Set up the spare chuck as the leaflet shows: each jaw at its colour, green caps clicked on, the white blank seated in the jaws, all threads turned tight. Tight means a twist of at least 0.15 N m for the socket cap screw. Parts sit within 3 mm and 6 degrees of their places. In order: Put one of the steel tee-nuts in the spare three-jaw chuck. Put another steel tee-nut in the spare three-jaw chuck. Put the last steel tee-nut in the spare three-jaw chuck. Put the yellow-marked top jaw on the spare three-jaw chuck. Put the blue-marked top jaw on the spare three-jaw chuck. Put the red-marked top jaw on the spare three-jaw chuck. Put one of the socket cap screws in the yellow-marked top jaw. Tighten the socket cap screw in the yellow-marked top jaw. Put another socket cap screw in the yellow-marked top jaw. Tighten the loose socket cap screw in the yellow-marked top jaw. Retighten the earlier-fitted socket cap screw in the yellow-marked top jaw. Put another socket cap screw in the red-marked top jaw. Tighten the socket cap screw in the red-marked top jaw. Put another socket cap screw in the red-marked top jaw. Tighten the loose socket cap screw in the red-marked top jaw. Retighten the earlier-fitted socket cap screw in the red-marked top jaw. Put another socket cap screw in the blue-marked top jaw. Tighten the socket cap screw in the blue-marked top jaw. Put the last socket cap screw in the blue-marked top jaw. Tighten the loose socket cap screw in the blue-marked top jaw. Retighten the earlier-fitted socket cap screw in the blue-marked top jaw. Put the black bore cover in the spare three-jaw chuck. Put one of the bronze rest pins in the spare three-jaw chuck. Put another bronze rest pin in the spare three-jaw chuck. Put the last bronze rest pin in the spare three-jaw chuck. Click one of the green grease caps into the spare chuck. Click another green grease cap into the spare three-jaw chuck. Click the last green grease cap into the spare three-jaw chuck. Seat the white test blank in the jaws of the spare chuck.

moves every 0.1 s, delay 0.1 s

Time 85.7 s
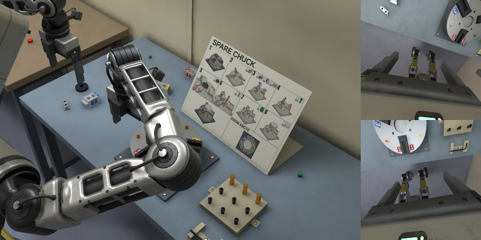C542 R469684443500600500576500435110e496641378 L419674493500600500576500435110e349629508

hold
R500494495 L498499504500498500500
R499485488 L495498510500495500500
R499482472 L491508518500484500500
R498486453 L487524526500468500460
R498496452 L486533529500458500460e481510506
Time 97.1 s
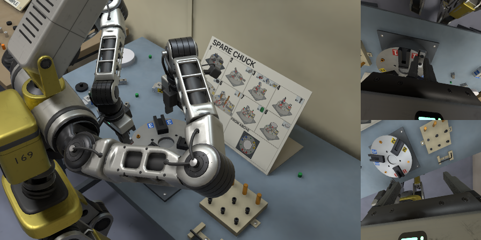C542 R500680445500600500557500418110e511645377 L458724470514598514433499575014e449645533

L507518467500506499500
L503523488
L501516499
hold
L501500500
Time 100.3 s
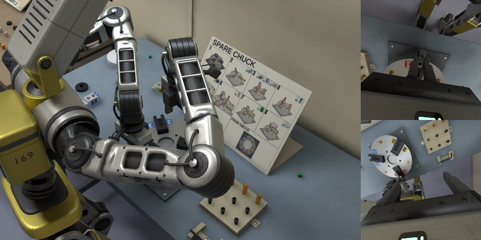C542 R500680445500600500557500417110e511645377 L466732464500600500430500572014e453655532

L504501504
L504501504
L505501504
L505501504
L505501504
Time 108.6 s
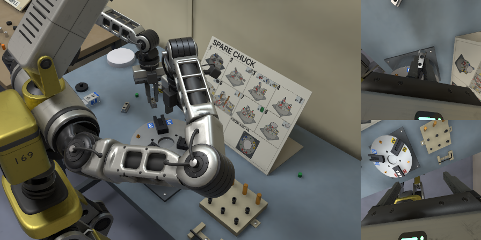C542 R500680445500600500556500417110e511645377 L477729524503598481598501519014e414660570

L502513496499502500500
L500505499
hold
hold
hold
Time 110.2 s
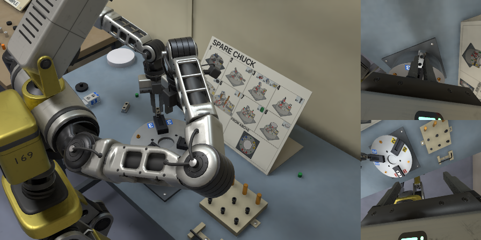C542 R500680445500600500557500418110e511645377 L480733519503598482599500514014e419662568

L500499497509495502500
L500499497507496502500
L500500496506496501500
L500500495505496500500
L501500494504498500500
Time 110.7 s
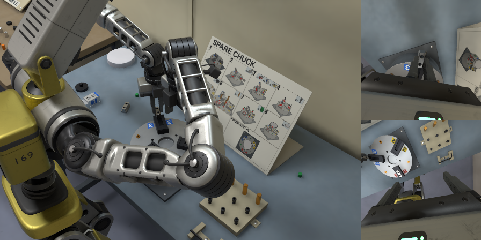C542 R500680445500600500557500418110e511645377 L479732518501600496597500523014e425658564

L501500495503499501500
L501500496
L501500495500499500500
L501500494
L501500494
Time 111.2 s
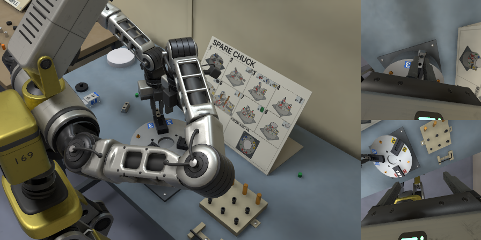C542 R500680445500600500557500417110e511645377 L480732515500600500597500525014e428657561

L501500495
L502500495
L502500495
L501500495
L501500494
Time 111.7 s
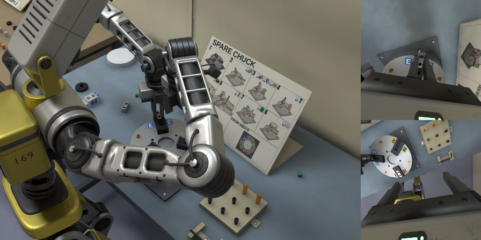C542 R500680445500600500557500418110e511645377 L481732512500600500597500525014e430657560

L501500494
L501500495
L502500495
L502500495
L501500495
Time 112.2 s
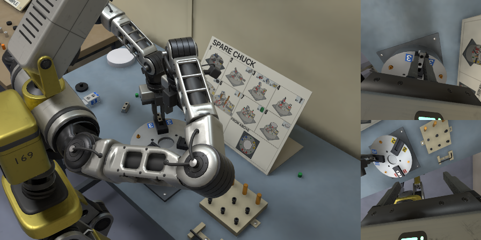C542 R500680445500600500557500418110e511645377 L481732509500600500597500525014e432657558

L501500495
L501500494
L502500494
L501500496
L500500498
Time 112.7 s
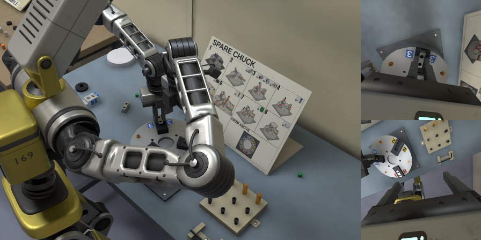C542 R500680445500600500557500417110e511645377 L482732506500600500597500525014e434657557

hold
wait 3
L501500499
hold
hold
hold
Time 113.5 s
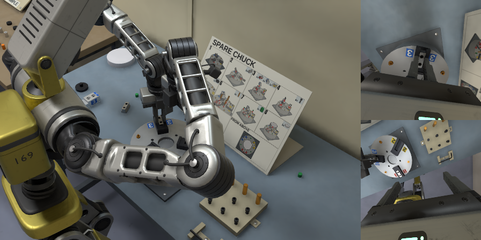C542 R500680445500600500557500417110e511645377 L482732506500600500597500525014e435657556

L500500500500500500512
hold
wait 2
L500499500
L500495500
L498490502
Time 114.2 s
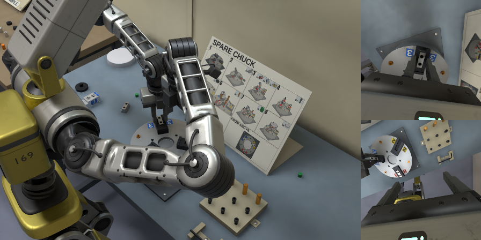C542 R500680445500600500557500417110e511645377 L482732506500600500597500525026e435657556

L494485507
L487485516e481488512
L475495530
L465506541
L462515544
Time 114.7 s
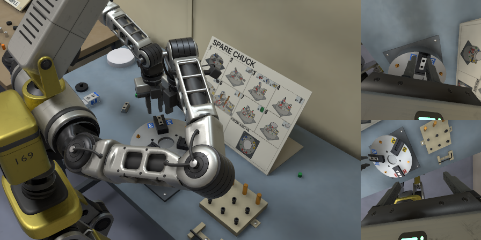C542 R500680445500600500557500417110e511645377 L476726513500600500597500525026e426653562

L465518540
L473516531
L482511521
L491506511e489500503
hold
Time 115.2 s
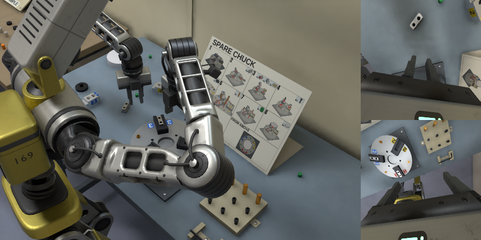C542 R500680445500600500557500417110e511645377 L460734532500600500597500525026e404658573

hold
hold
B501500503
B504500514
B509500531
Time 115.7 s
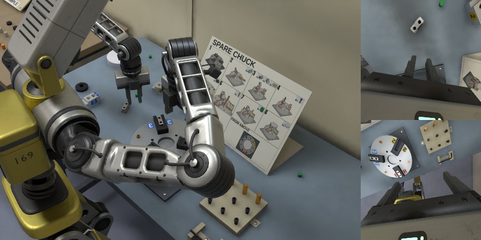C542 R500680446500600500557500418110e511645377 L459735533500600500597500525026e403657573

L500500501 B514501546
R500500502 B515501551
B513500544
B508500528
hold
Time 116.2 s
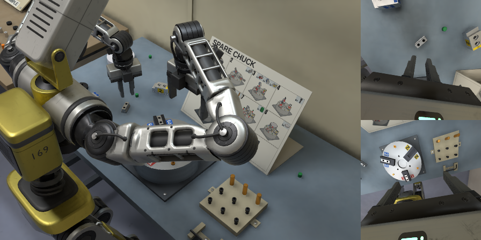C542 R504680464500600500569500427110e526645398 L450735544500600500592500539026e389657575

R500500499
R500500499
hold
hold
hold
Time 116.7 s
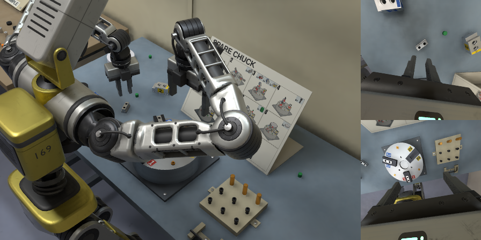C542 R505680466500600500570500428110e527645400 L449734545500600500591500541026e388657575

R495496506 L497491506500499500500
R490496515500499500500 L493484515500497500500
R481509529500497500500 L485488532500491500500
R473526539500496500460 L477496547500485500500
R470535544500494500460e503493552 L474501554500480500500
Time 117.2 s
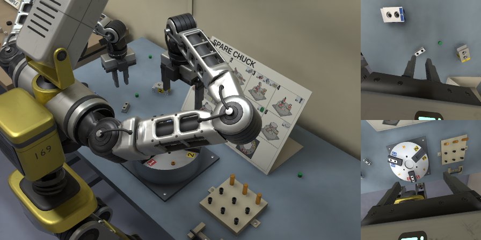C542 R499683475500600500572500430105e528642408 L445730555500600500587500550026e380657575

R470536544500493500460e499495555 L473502555500477500500
R470536544501492500464e496500557 L474502554500477500500
R470536544501491500500e493506558 L476504552501480500500
R470536544501490500500e489510558 L482509539501487501500
R470536544501490501500e485514557 L489513523500493501500
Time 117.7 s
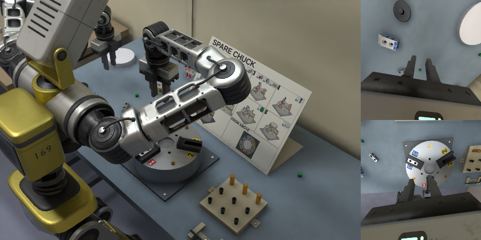C542 R482702499500600499581499442034e527641439 L431731583501600500561500579026e361661572

R470536544501490501500e481517555 L495509509
R470536544501489500500e477519552
R470536544501489500500 L500500500
R470536544501490500500
R471536544501491500500
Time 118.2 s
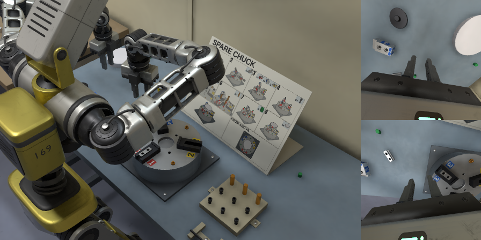C542 R465722522500600499591500458034e515651468 L429734587500600500558500581026e360662572

R471536544501492500500
R471536544501493500500
R472535542501494500500
R479531532501496500500
R487524520501498500500
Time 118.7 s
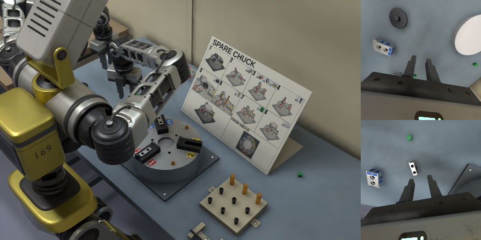C542 R450741545500600499596500471034e494667488 L429734587500600500559500581026e360662572

R495514510
hold
hold
hold
hold
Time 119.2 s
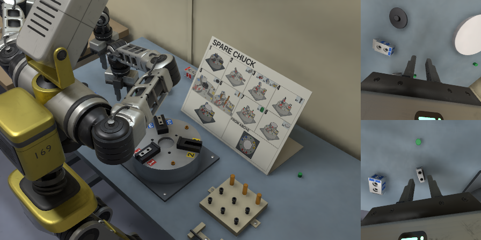C542 R447746549500600500596500472034e487672491 L429734587500600500559500581026e360662572

R500507500
R500514500500500499500
R499516500
R499515500
R500509500
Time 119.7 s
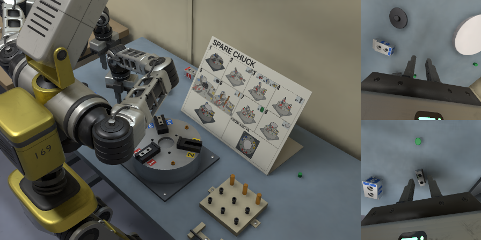C542 R447751549501600500596499472034e486675492 L429734587500600500559500581026e360662572

hold
hold
R500500500500500500466
hold
hold
hold
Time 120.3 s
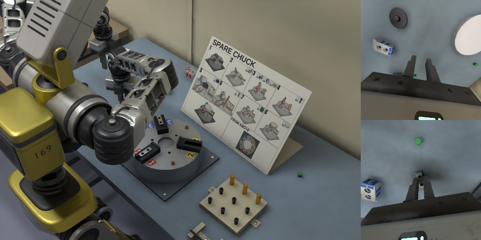C542 R447753549501600500596500472014e486676492 L429734587500600500559500581026e360662572

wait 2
R505489495500501500500 L505493499
R512477488499504500500 L514487497500499500500
R523470477499509501500 L531493493501497500500
R532468467498515501500e543471476 L545503490501494500530
R538467463497520502500e544469470 L553510488500492500500e553495506
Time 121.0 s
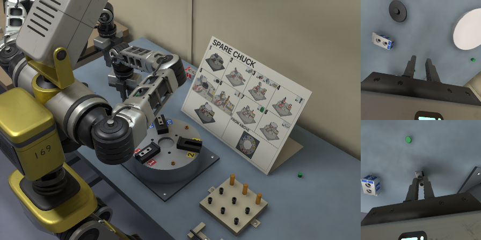C542 R452745543500600500594500465014e494670488 L435731586500600500557500582026e366660574

R538466462497524502500 L554511488500491500500
R538466461497528502500 L553511488500490500500
R538468460496531503500 L553512488500489499500
R539474460496533504500 L553512488500490499500
R541481459497534503500 L549513489500493499500
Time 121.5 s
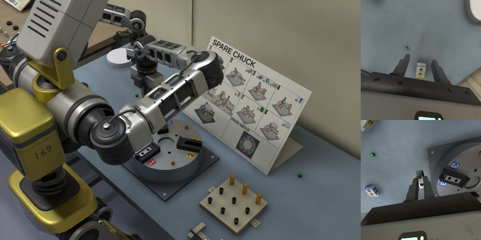C542 R473727523495600496568501426014e517655468 L464737579499600500541500591056e396661574

R543490457498534504500 L535515492500496499500
R543497456498534504500e524496437 L519516496501497499500
R544499456498533504500 L508510500
R544500457499531504500 L502504501500500500500
R544501457500529504500 L500500500
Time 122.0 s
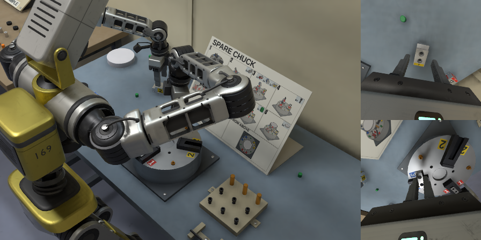C542 R496722500486599499511501401014e531652435 L481744576500600500534500594056e412667570

R544503457500526503500
R543509458500522502500e495512443
R539516462500517502500e492512452
R526523476500511501500
R511526490499505500500
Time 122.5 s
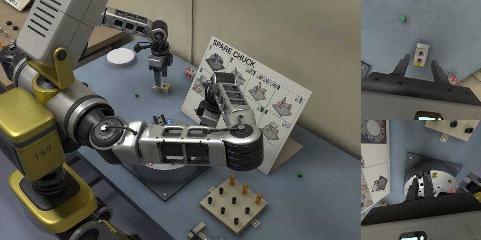C542 R520726477481598508466501406014e531659402 L481744576500600500534500594056e412667570

R503517498499502500500
hold
hold
hold
hold
R498499501
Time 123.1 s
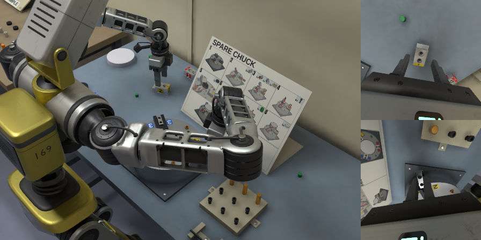C542 R523733475481598508461500408014e531662400 L481744576500600500534500594056e412667570

R495499501501499500500
R495500502
R496500501500500500500
R497501500
R498501499
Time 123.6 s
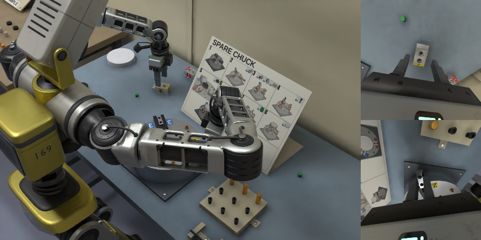C542 R521733475481598508462500408014e531662400 L481744576500600500534500594056e412667570

R499502498
R498502498499499500500
R498500499498497496500
R498499501497495492500
R497499501497495492500
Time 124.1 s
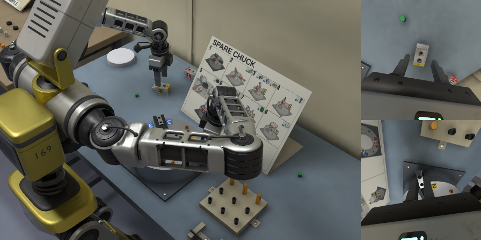C542 R520733475485599506464501407014e531661401 L481744576500600500534500594056e412667570

R497499501497495493500
R496498502497495494500
R495498502498496495500
R495499502498497496500
R496499501499498497500
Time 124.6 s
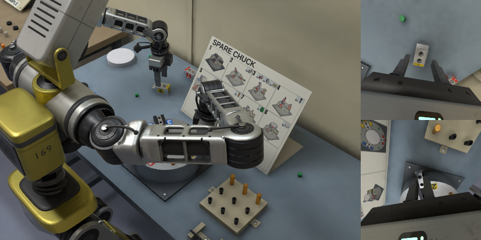C542 R519732476498600501472501404014e532659406 L481744576500600500534500594056e412667570

R496499501
R495499501
R494499502
R494499502
R495499502
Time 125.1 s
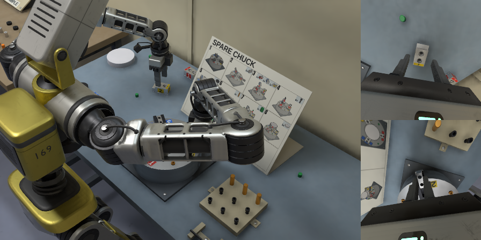C542 R516732477500600500473500404014e533658409 L481744576500600500534500594056e412667570

R495499501500500500500
R495499501
R495499502
R494499502
R494499501
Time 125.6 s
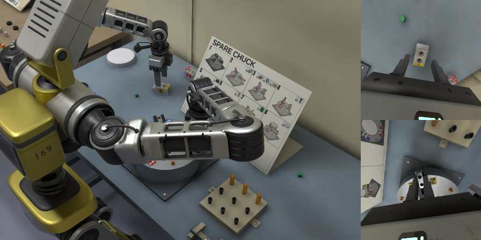C542 R514732477500600500473500404014e533658410 L481744576500600500534500594056e412667570

R494499501
R495499502
R495499502
R495499501
R494499501
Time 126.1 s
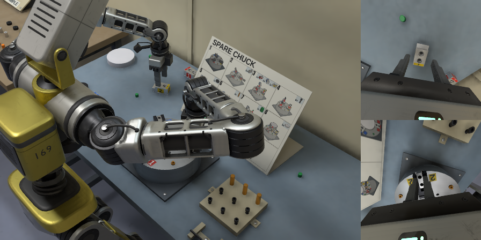C542 R511732478500600500473500404014e533657412 L481744576500600500534500594056e412667570

R494499502
R494499502e500495505
R495499501
R497499500
hold
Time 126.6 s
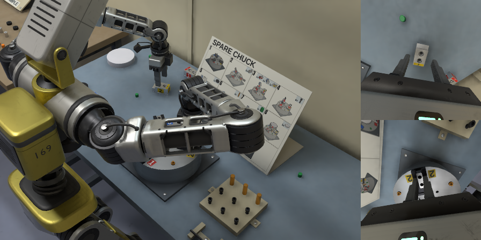C542 R508732479500600500473500404014e533656415 L481744576500600500534500594056e412666570

R499499500
hold
R499500500500500500512
hold
R500499500 L500501500
R501496500 L500509500
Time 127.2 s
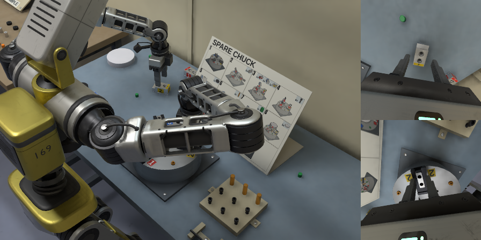C542 R508732479500600500473500404026e533656415 L481744576500600500534500594056e412667570

R501492500 L499518500500499500500
R505489497 L499523500
R512488494500501500500 L500521500
R527492487500506500500 L500514499
R541498480500510500500 L500505500500500499460
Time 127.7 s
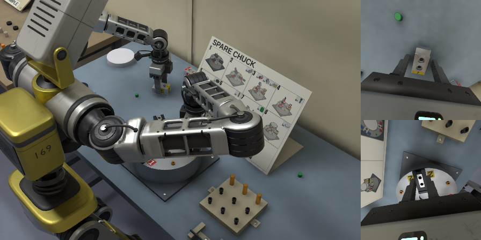C542 R512727477500600501471501404026e533655411 L480754576500600500533500594056e414671569

R549503475500514500500 L500500500500500500460
R550505474500518500500 L500499500500500500460
R550505475500519500500 L501500500500500500490
R550504475499519499500e494504484 L500499500500500500490
R550505475499517499500 L500499500500500500490
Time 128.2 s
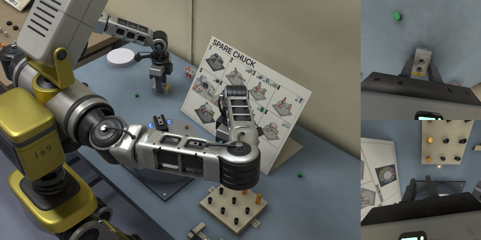C542 R538729464500600501444500417026e529661394 L480755576500600500533500594034e414672569

R549506477500515500500
R537510482500510500500
R522513489500505499500
R509510495
R503503499
